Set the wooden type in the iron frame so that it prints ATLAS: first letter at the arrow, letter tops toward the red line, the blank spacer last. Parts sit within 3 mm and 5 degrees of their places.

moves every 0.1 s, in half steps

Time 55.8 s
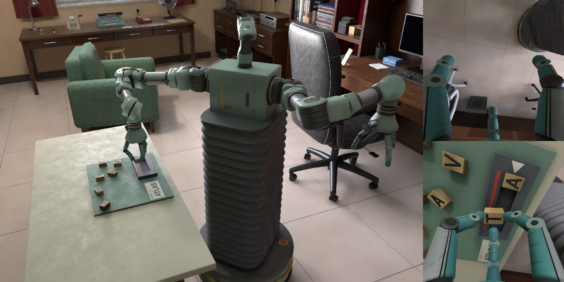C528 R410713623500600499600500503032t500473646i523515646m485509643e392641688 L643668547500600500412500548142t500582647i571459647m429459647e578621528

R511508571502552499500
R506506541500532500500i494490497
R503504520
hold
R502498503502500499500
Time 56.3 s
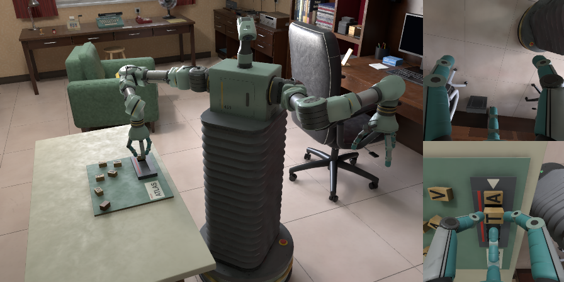C528 R411714631500600500599500484032t500473646i523514646m485509643e394641698 L643669547500600500412500548142t500582647i571459647m429459647e577621528

hold
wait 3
R501498502
hold
R499502503501500495500
R497506502504498488500
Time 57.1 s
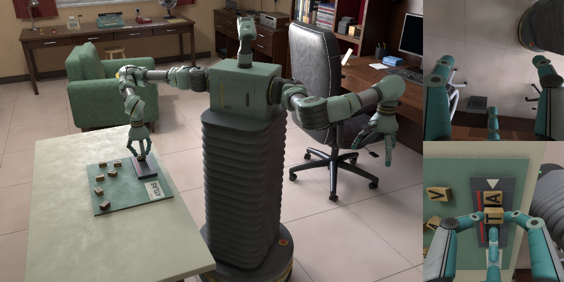C528 R411714631502600501599498484032t500473646i523514646m485509643e394641697 L643669547500600500412500548142t500582647i571459647m429459647e577621528

R493510504506498482500
R492512502507498481500
R495512503503498486500i494489496
R499510503
R501508502
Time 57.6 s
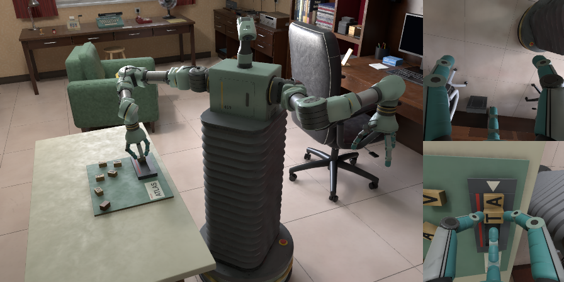C528 R410717631512599504598489486032t500473646i524513646m485509643e394642697 L643669547500600500412500548142t500582647i571459647m429459647e577621528

R498506501500500500500
R497506499
R495504499
R498506501499500505500
R502506503496500512500
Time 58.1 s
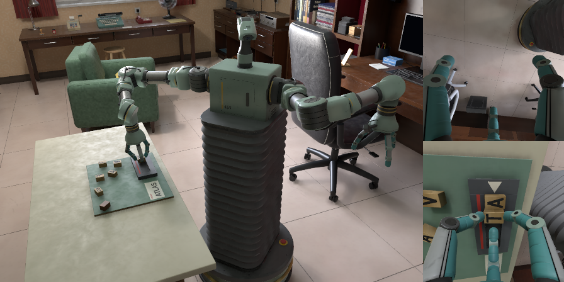C528 R410719631511599504598490486032t500473646i524514646m485509643e394642696 L643669547500600500412500548142t500582647i571459647m429459647e577621528

R506510506494500518500
R507508507491500520500
R506506506
R503502505495500508500
hold
